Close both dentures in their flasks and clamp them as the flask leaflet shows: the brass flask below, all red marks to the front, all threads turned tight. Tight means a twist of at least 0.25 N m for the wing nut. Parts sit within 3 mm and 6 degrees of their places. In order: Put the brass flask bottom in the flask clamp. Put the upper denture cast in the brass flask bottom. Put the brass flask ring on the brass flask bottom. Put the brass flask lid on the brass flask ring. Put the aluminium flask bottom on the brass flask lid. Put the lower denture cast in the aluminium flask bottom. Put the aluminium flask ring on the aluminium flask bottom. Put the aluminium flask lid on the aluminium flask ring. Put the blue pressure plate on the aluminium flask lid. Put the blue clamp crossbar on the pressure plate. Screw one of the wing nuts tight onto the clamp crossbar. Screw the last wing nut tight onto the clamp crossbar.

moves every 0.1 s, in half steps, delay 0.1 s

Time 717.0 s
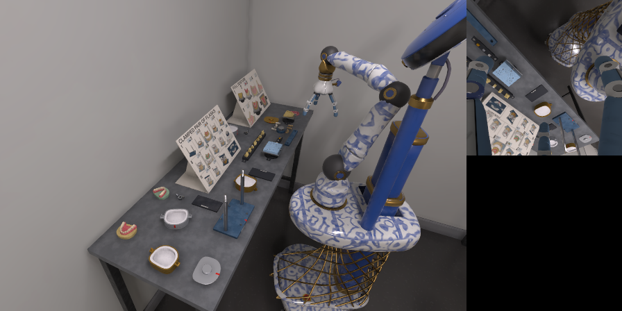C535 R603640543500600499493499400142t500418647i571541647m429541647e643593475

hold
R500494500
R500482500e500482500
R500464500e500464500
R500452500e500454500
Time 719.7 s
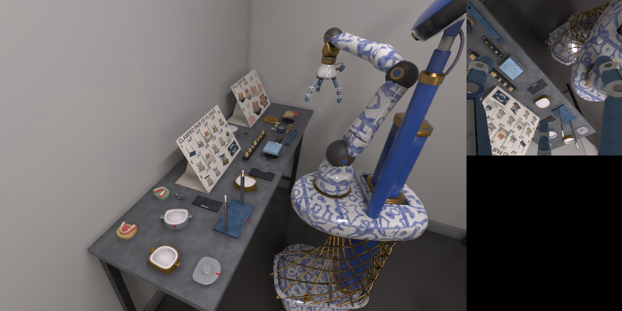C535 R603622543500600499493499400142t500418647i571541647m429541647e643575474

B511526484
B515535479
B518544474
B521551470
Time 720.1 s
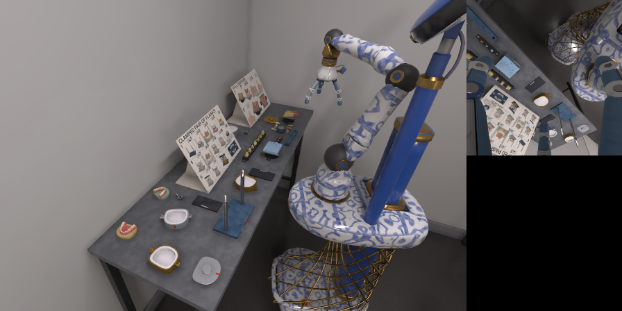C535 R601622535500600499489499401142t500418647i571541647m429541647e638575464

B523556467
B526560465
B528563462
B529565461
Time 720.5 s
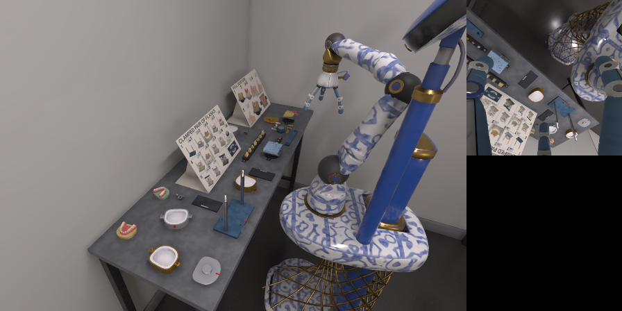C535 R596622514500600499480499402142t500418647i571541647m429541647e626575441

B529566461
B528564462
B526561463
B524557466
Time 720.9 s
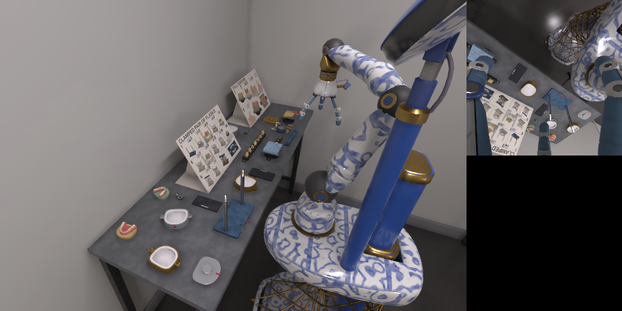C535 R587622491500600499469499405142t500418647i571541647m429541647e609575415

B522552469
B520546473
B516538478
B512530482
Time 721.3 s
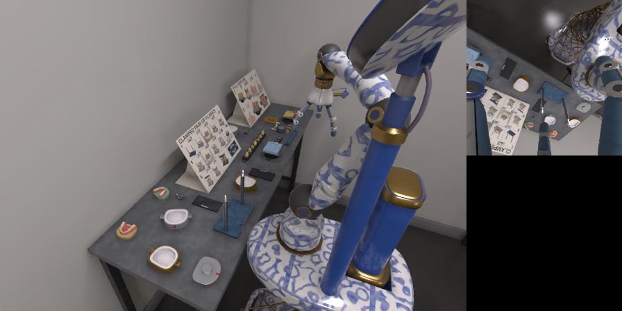C535 R577622473500600499460499408142t500418647i571541647m429541647e593575395

B508520488
B504511494
hold
hold
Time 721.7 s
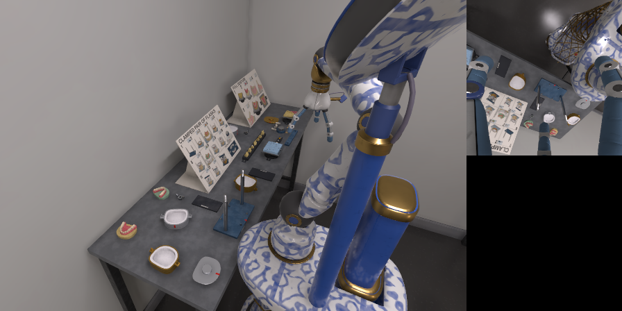C535 R573622465500600499457499410142t500418647i571541647m429541647e586575387

hold
hold
hold
hold
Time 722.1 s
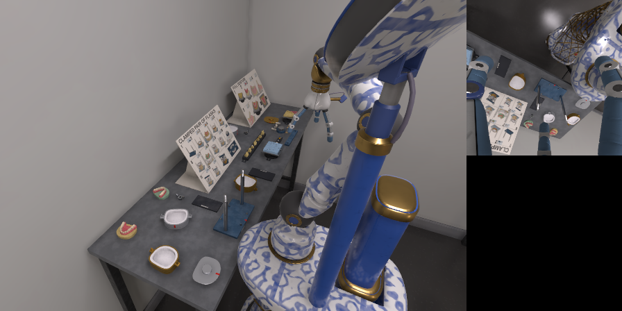C535 R573622466500600499457499410142t500418647i571541647m429541647e586575387

R486508493500496500500t500503500i497499500m503498500
R464520482500492500500t500509500i493496500m507496500
R436536469500488500500t500512500i490494500m510494500
R413550458500482500500t500510500i491494500m509495500
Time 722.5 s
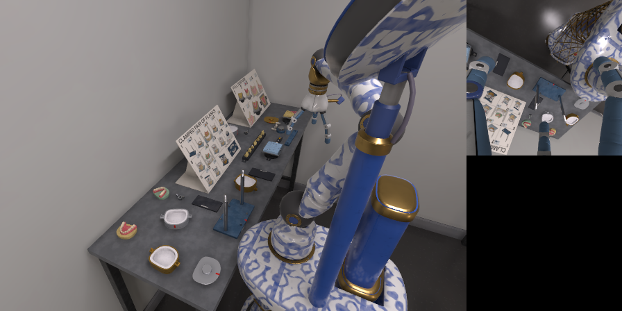C535 R570624464500600499459499409140t500422647i567539647m433539647e586576386

R400558451500478500500t500508500i491495500m509495500
R395560448499478502500t500506500i497498500m503498500
R393560447499478502500t500505500i497498500m503498500
R393562447501478503500t500504500i497498500m503498500
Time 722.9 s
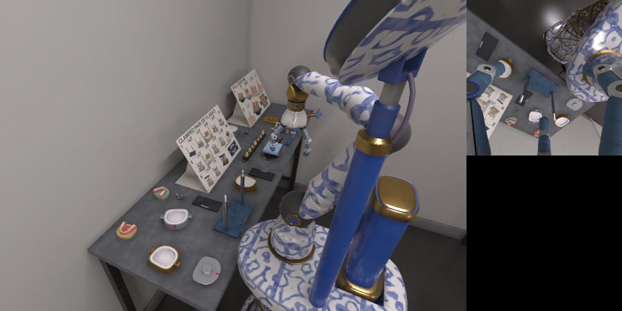C535 R551635455501600500472500404115t500434647i557533647m443533647e588577383

R393562447499478504500t500499500
R393562447498478503500t500501500i497499500m503499500
R392562449499478502500t500499500i498499500m502499500
R391562447501478503500t500508500i488494500m512493500
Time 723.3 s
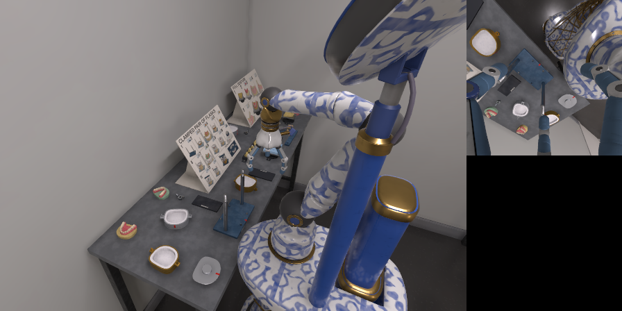C535 R529648444501600500488500401110t500436647i554531647m446531647e585575387

R392562446499476504500t500500499i500500499m500500499
R393560447498476503500t500507500i492495500m508495500
R392562446498478503500t500498500i505503500m495503500
R392562446499478504500i504502500
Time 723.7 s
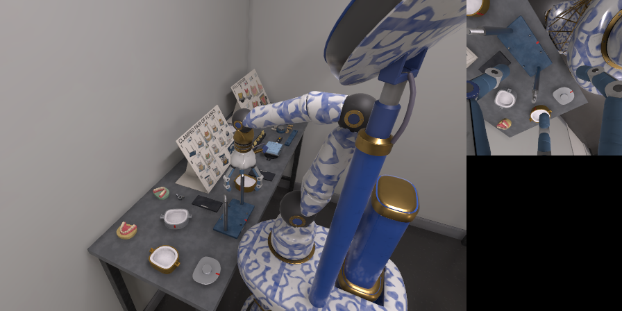C535 R507661433501600500504500400100t500440647i549529647m451528647e572570394

R392562446499478504500
R393560447499478502500
R391562447499478502500
R392562446499476504500
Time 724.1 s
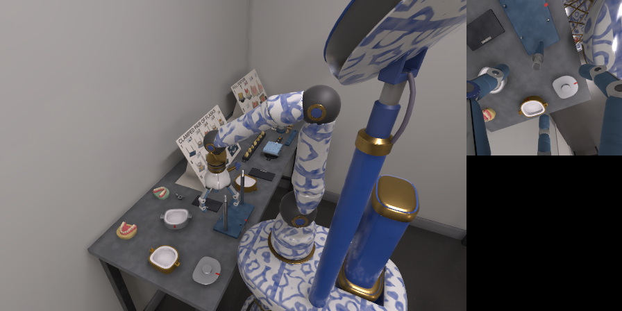C535 R485674423501600500519500402105t500439647i552530647m448530647e549567398

R392562446499476504500
R392562446499478504500
R389564446499478502500
R393562447499478502500
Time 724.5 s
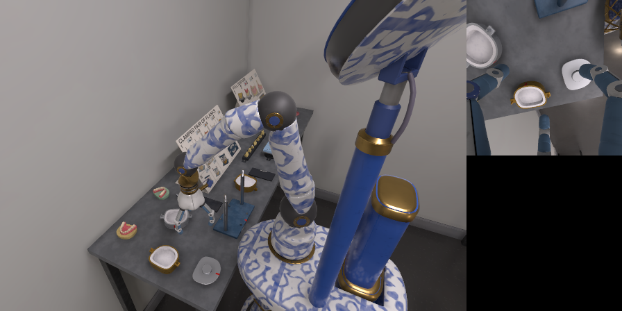C535 R463687412501600500535500406106t500439647i553530647m447530647e523572397

R404554452499480504500
R419546459499482504500
R440534471499488504500
R461520483499492502500
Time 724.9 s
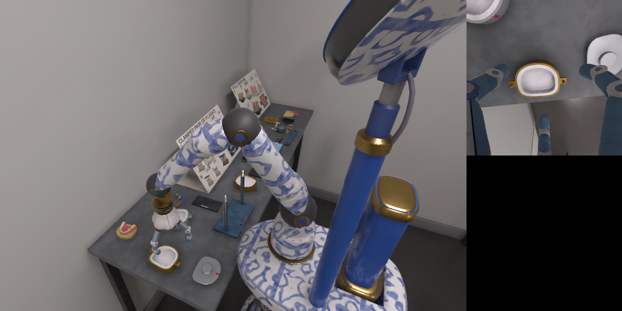C535 R444698402501600500548500412106t500439647i553530647m447530647e504582394

R481508492
hold
hold
hold
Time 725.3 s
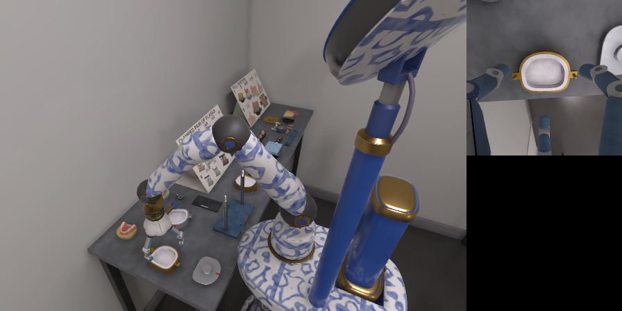C535 R439701400501600500551500414106t500439647i553530647m447530647e499585394

R502514501
R503530502502498501500
R503546502501496503500
R503552499499496502500
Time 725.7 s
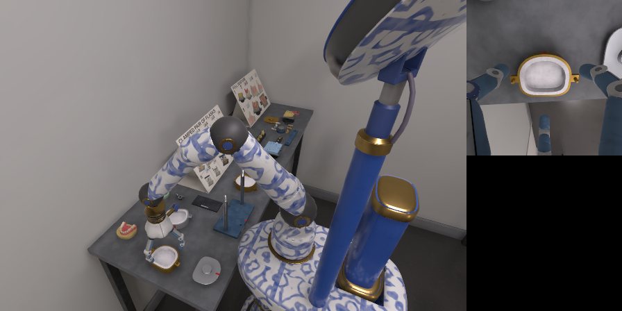C535 R439705400500600500552500414106t500439647i553530647m447530647e498586394

R503556499
R500554500
R500542500
R500528500
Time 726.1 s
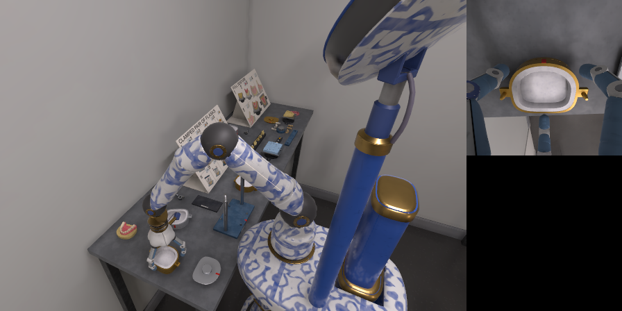C535 R439717400500600500553500415106t500439647i553530647m447530647e492591395

R500514500
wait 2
Rt500505500i498499500m501499500
Rt500511500i493496500m506496500
Rt500512500i490494500m509495500
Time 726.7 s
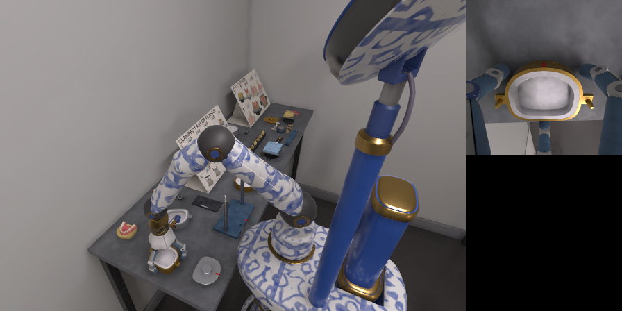C535 R439719400500600500553500415105t500440647i553530647m447530647e490593395

Ri491495500m510495500
Rt500502500i493496500
Rt500513499i481489498m521487498
Rt500524496i468482492m534480492
Rt500525495i467482491m535480491
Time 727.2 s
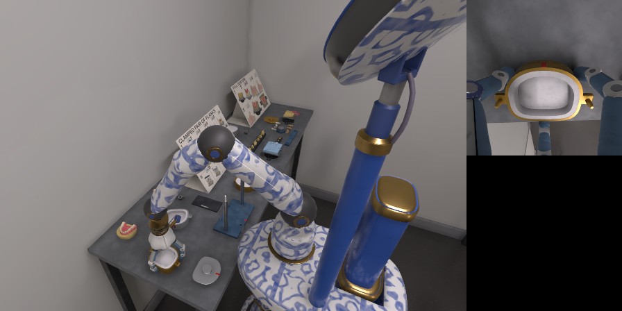C535 R439719400500600500553500415091t500447647i546526647m452527647e490593395

Ri468483492
hold
Rt500524496m534480492
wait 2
R500480500
R502458501
R509420508500506500500e546456493
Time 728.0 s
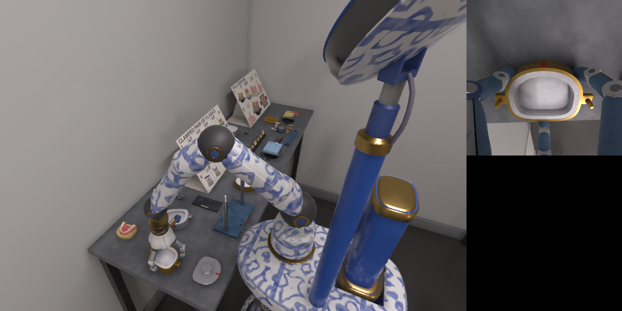C535 R439718400500600500553500415090t500448647i545525647m452527647e491592395

R516388518500512500500i468484492m534479491
R529378532500522500500
R544384549500534500500
R558400564500544500500
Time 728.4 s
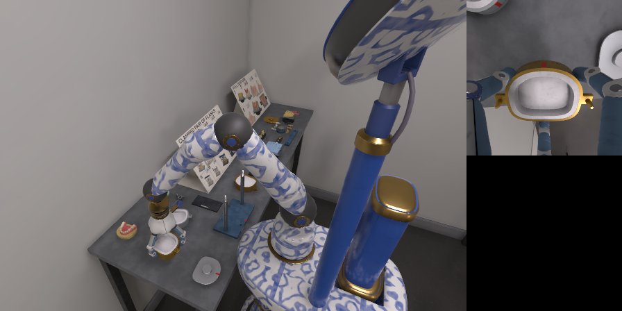C535 R442699404499600500545500411090t500448647i545525647m452527647e503582395

R569410573500550500500
R572418578498554499500
R574422579498556499500
R574424579501556498500
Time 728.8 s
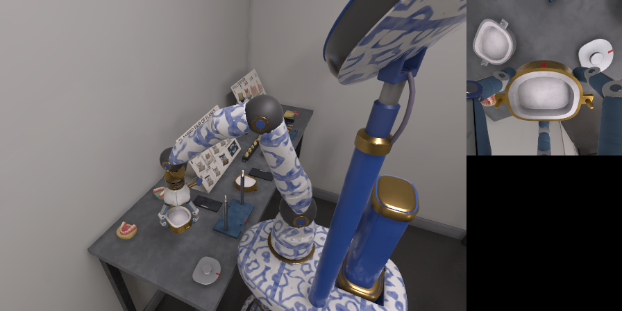C535 R456681418499600500513500401090t500448647i545525647m452527647e521573398

R574424579501556498500
R573422581501556498500
R576424581500558500500
R586432573498560499500i468484492m534478491
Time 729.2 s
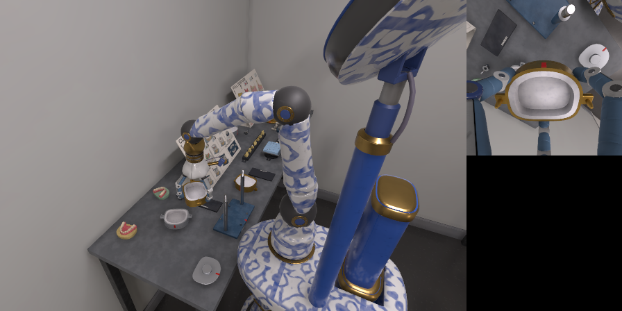C535 R471666434499600500473500404090t500448647i545525647m452527647e537568400

R599446565499564497500
R606466550501564498500
R605486535501558498500
R586506522500546500500
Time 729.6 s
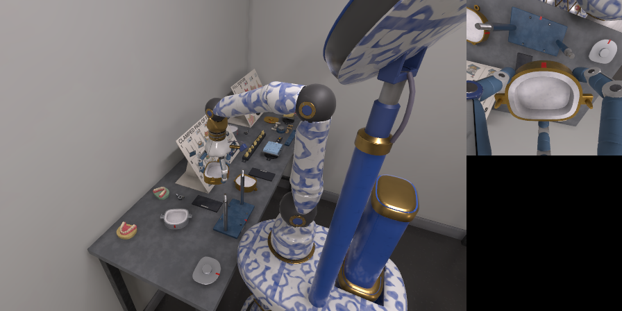C535 R490655447499600500434499424090t500448647i544525647m452527647e552567399

R562522516500534500500
R532528510501518498500
R512526503501508498500
R503516499
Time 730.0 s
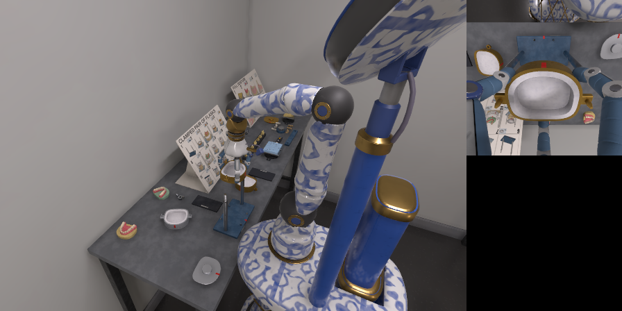C535 R504659450499600500418499443090t500448647i544525647m452527647e559568397

hold
hold
hold
R501512498500496500500
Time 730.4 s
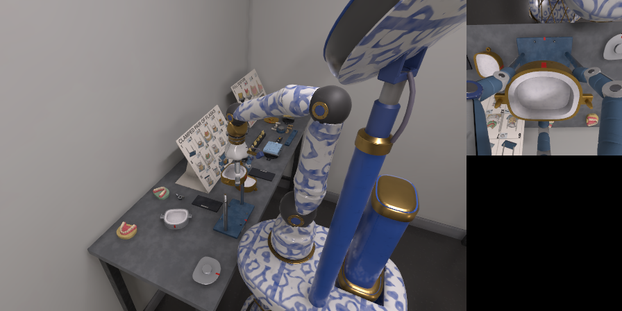C535 R504662450500600500417500444090t500448647i544525647m452527647e558568398

R502534497500494500500
R502564497
R501586498
R500602500
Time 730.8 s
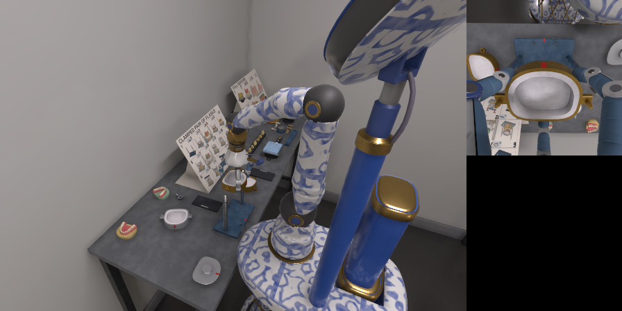C535 R504672449500600500419500442090t500448647i544525647m452527647e554567399

R500606500
R500608500
R500604500
R502596501
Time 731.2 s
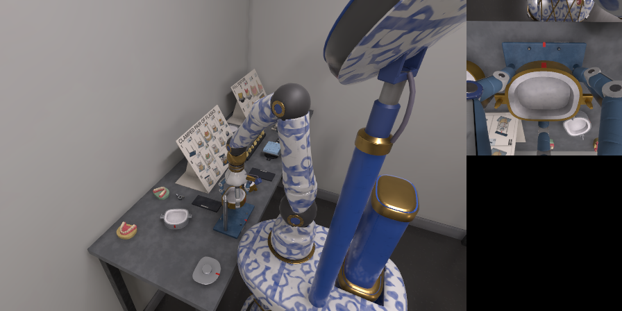C535 R504695449500600500419500442090t500448647i544525647m452527647e536569405

R502582501e422534544
R503558499e448528534
R501534498e473518522
R501514498e492508512
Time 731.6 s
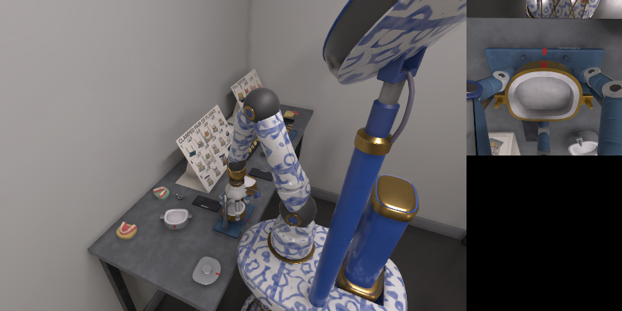C535 R504711449500600500418500442090t500448647i544525647m452527647e520575414

hold
hold
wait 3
R500494500
hold
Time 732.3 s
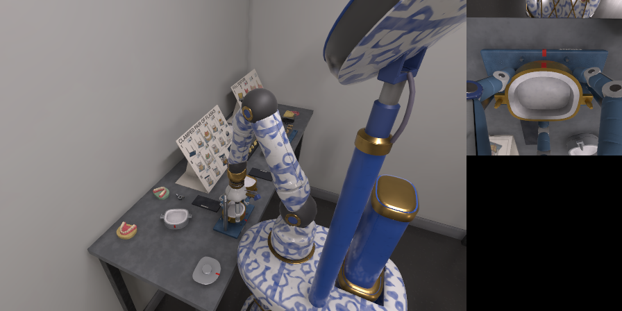C535 R504712449500600500418500442090t500448647i544525647m451527647e518576416

hold
hold
R500498500
R500502500t499524496i470484492m535478491
R500504500
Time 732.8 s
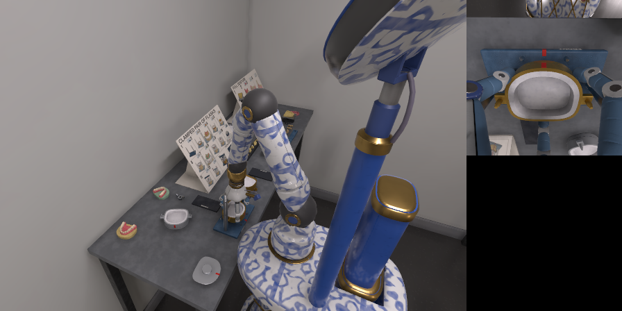C535 R504712449500600500418500442090t500448647i544525647m452527647e518576416

R500504500
R500504500
R500506500
R502506501
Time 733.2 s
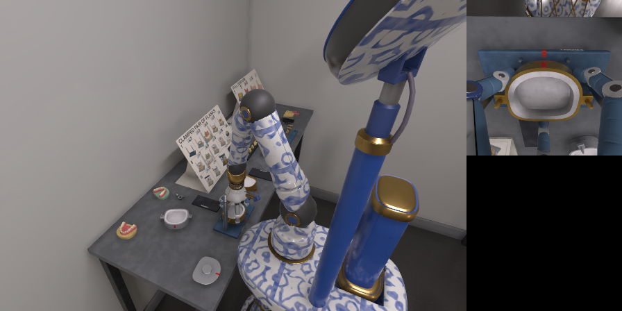C535 R504714449500600500419500442090t500448647i544525647m452527647e517577417

R502506501
R501506498
R501504498
R500506500
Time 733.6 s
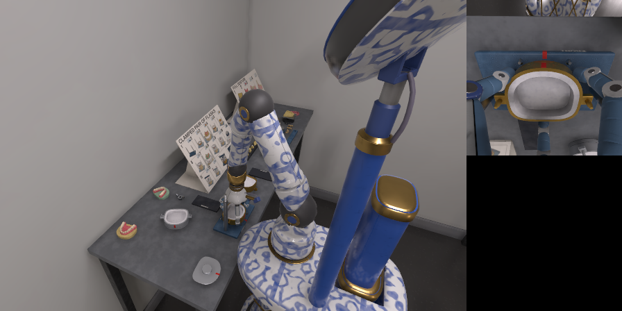C535 R504716449500600500418500442090t500448647i544525647m451527647e516578419

R500496500
hold
hold
hold
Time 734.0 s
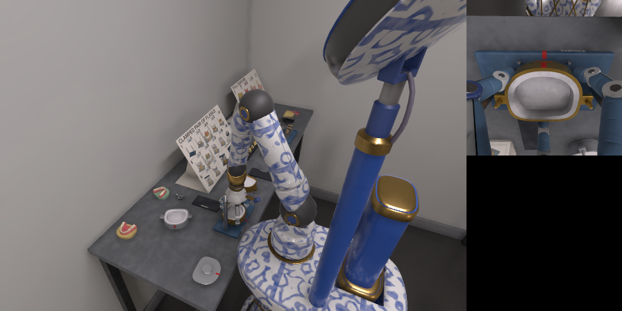C535 R504716449500600500418500442090t500448647i544525647m451526647e516578419

Rt499524496i471485493
hold
R500500500t499517498i479489496m526484495
Rt500505500i494497500m508495500
R500500500498500499500t500499500i501500500m499500500
Rt500499500i501501500m499501500
Rt500499500i501501500m499501500
Rt500498500i501501500m499501500
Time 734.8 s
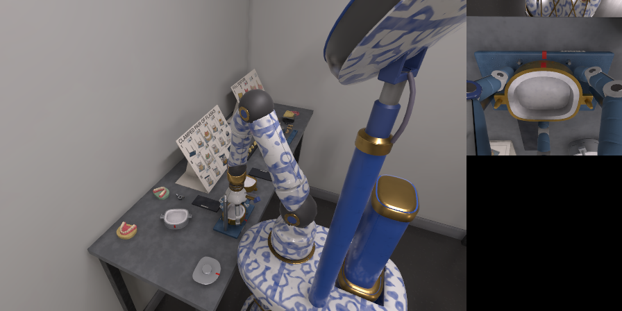C535 R504716449500600500418500442094t500445647i546526647m450528647e516578419

R500494500t500495500i506504500m496502500
R500476500t500495500m496503500
R500452500t500497500i504503500m498502500
R500416500m501501500
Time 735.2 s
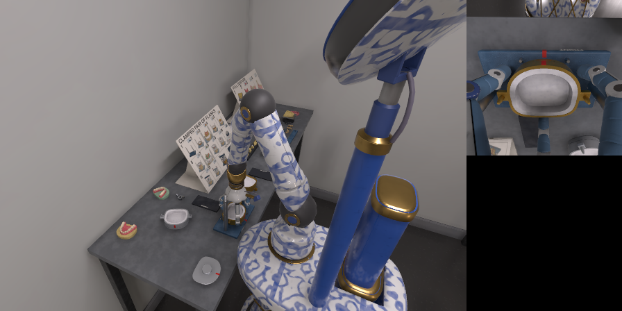C535 R504712449500600500418500442104t500441647i551529647m446530647e517577418

R500388500m503499500
R500372500m502499500
R500366500t500504500i498499500m502499500
R501368503501500498500i493496500m506497500
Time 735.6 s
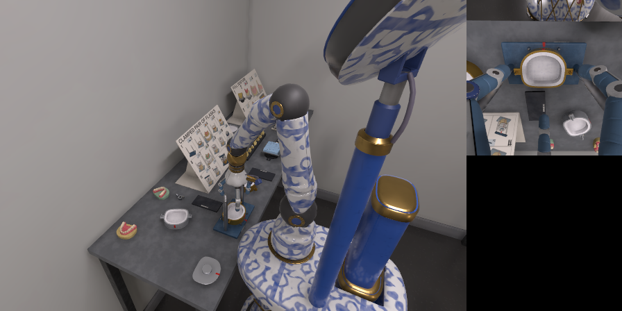C535 R504689449500600500418500442103t500441647i552530647m448530647e536569405

R496374499t500504500i492495500m509495500
R482400490500508500500i496498500m504498500
R461428483498518499500t500502500i497498500m504498500
R427466469498532499500m502499500
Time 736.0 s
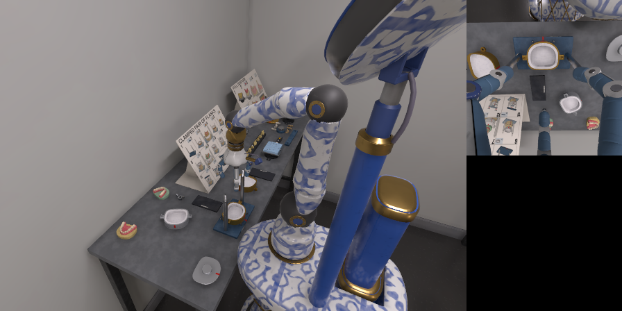C535 R502666448499600501416500445090t500445647i545526647m455526647e556568399

R396496461498542499500t500502500
R382522463497548501500t500504500
R378536470499550502500t500502500i497498500m503498500
R374544472499550502500t500507500i489494499m511494499
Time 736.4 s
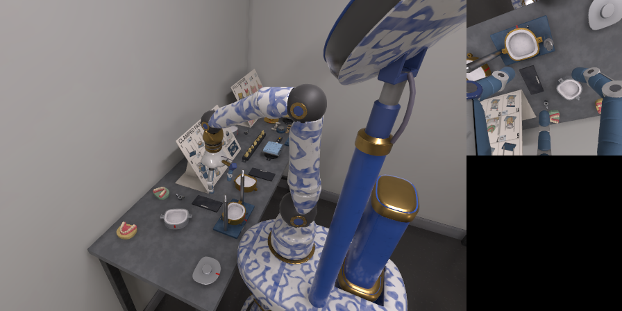C535 R482666442501600500404501473086t500448647i544525647m456525647e545568400

R373546474499550502500t500502500i497499500m503498500
R372548475499552502500i502502500m497501500
R376548476501550503500m494503500
R376548476499550504500t500499500i504502500
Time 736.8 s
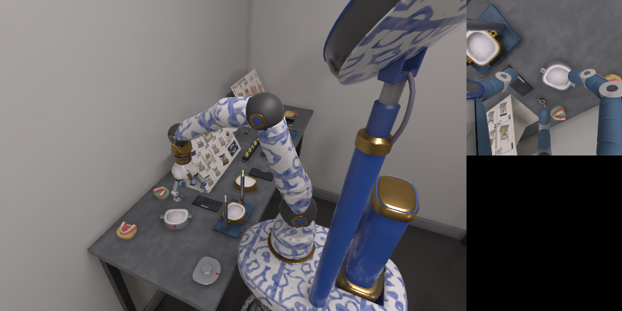C535 R456675437502600500400502509079t500451647i540524647m459523647e520573402

R376548476499550504500e394562486
R373548477501552503500
R374548475501550503500
R376548476501550503500
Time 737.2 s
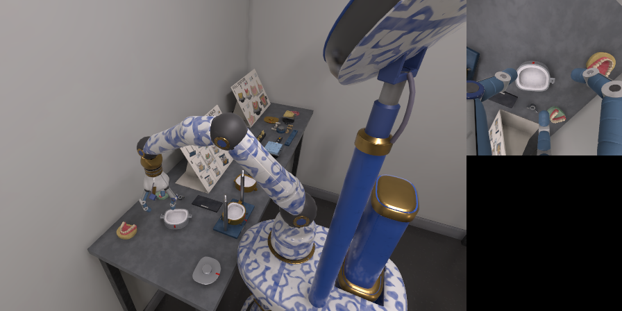C535 R430684432502600500410501544083t500450647i543525647m457525646e498586399

R375548478498550503500
R376548476498550503500
R385550480501546503500
R414560485501536503500
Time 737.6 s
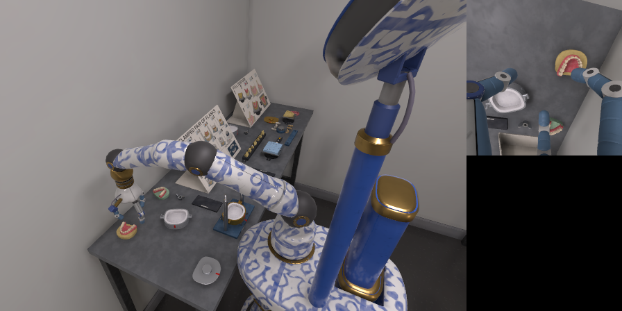C535 R405694427502600500431501572083t500450647i543525647m457525646e479607399

R444568491499524504500
R472556495499512504500
R488538499
R496520502499502502500
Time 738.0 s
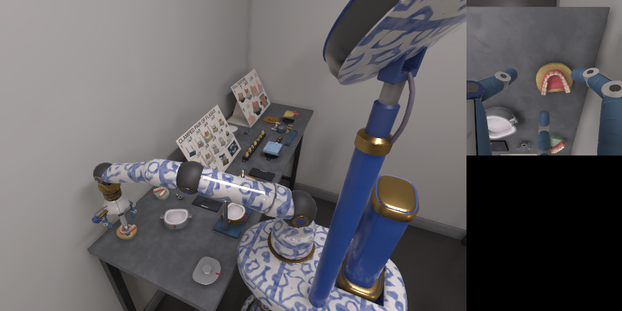C535 R394706425501600500442500582083t500450647i543525647m457525646e470626401

hold
hold
hold
R493502510500488500500
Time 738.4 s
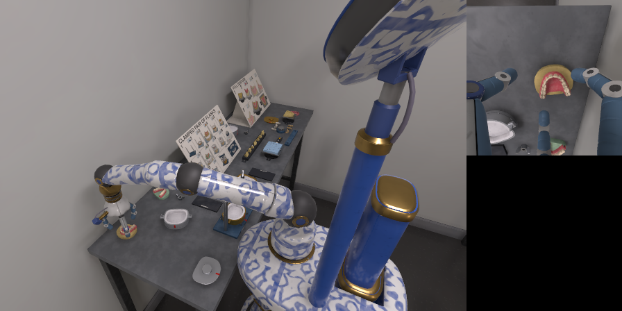C535 R394707426500600500443501582083t500450647i543525647m457525646e470628402

R488508521502480501500
R487518523502478501500
R490530518500482500500
R493546510500488500500
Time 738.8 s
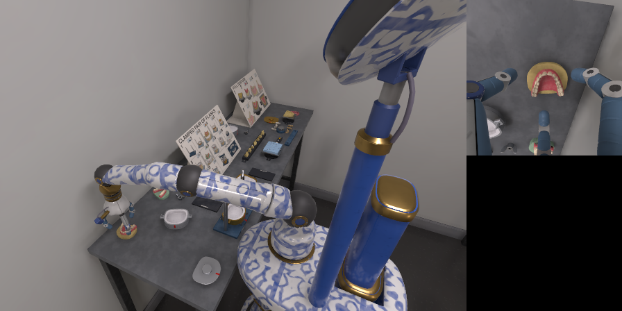C535 R392710429500600500433500574083t500450647i543525647m457525646e469632405

R497558505
R498550499
R500536500
R500520500
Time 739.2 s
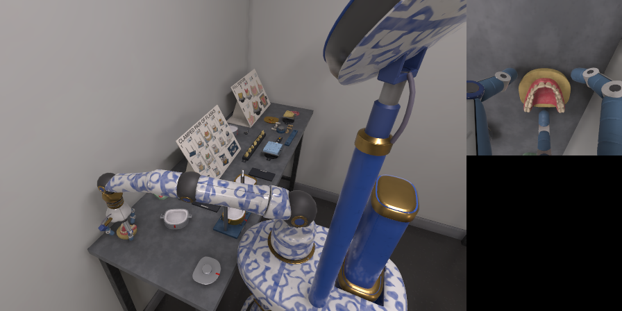C535 R391720430501600500430500572083t500450647i543525647m457525646e468641407

hold
hold
Rt500503500i498499500m503499500
Rt500508497i493496497m508496498
Rt500512492i490494492m511495493
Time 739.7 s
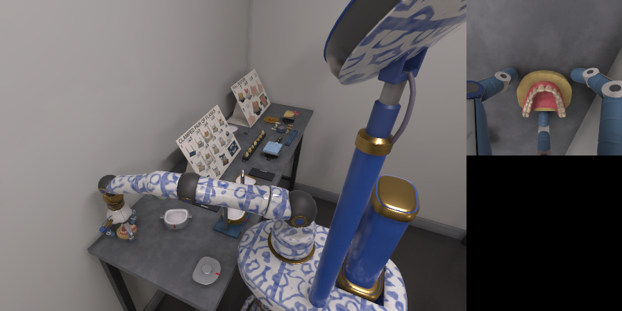C535 R391721430500600501430500572083t500451647i543525646m456524646e467642407

Rt500511491i490494491m511494491
Rt500505498i494497498m503498502
Rt500508501i489494500m509495504
Rt500513500i482490498m516490502
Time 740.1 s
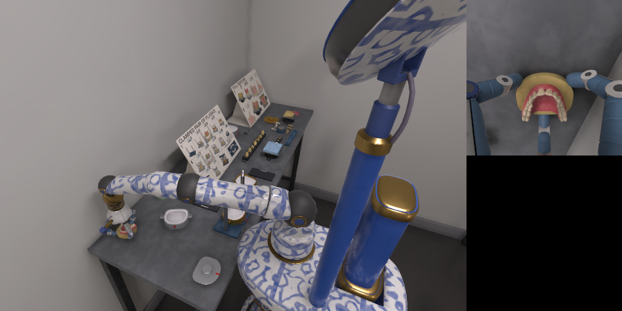C535 R391722430500600500430500572066t500460640i536520640m463521641e467642407

Rt500514497i482489495m520489496
Rt500514496
hold
hold
R500482500
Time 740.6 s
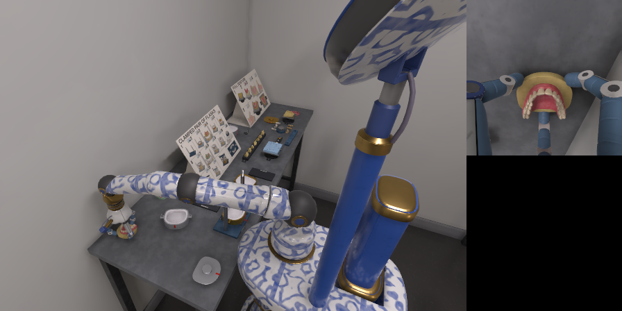C535 R391722430500600501430500572064t500461643i534520642m464521646e467642407

R503458499500498500500
R512422501502496501500
R525396502500492500500
R548390508500482500500
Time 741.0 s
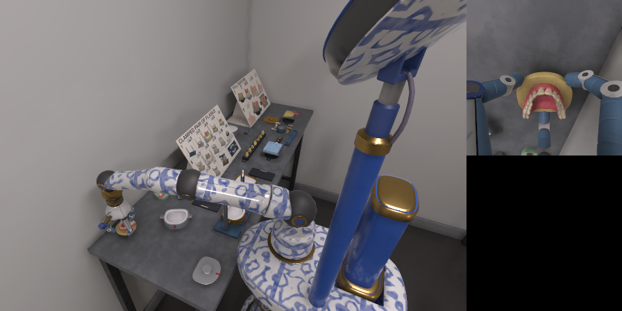C535 R392714430500600501429499571064t500461643i534519642m464521646e468635406

R570398511500474500500
R595418514501466498500i482491495m519489494e563370475
R609436518501462498500e571382481
R617448519499458497500
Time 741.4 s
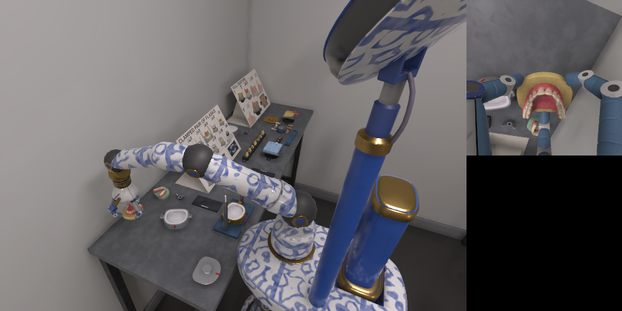C535 R405693432499600501419499558064t500461643i534520642m464521646e478608402

R621452522499456497500
R621456522502456497500
R621456522502458497500
R622456520499456497500
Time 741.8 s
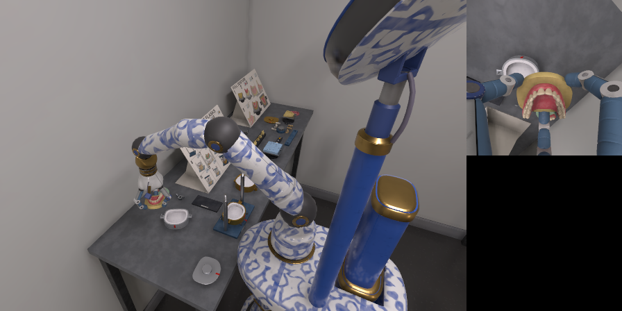C535 R429684436499600501405499531064t500461643i534520643m464521646e496588401

R621456522499456497500
R622456523502456497500
R622454523502458497500
R619456521501458496500
